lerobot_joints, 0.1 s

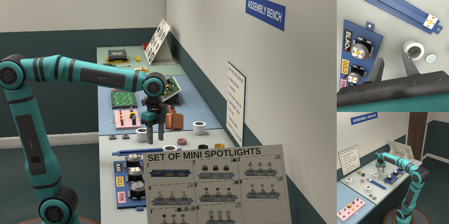R joints 17 -17 117 -1 81 41, 459 -124 103, 0 -1 -100, 85 53 -1, 46. Base. Camera 118 -1952 858, 20 92 -33, 98 -21 -1
{"j1.pos": 17.0, "j2.pos": -17.3, "j3.pos": 116.6, "j4.pos": -0.5, "j5.pos": 80.7, "j6.pos": 40.9, "grip.pos": 42, "forward.pos": 0.0, "left.pos": 0.0, "turn_left.pos": 0.0}

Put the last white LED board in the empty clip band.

{"j1.pos": 9.0, "j2.pos": -14.6, "j3.pos": 116.1, "j4.pos": 0.1, "j5.pos": 78.5, "j6.pos": 69.1, "grip.pos": 42, "forward.pos": 0.1, "left.pos": 0.2, "turn_left.pos": 0.0}
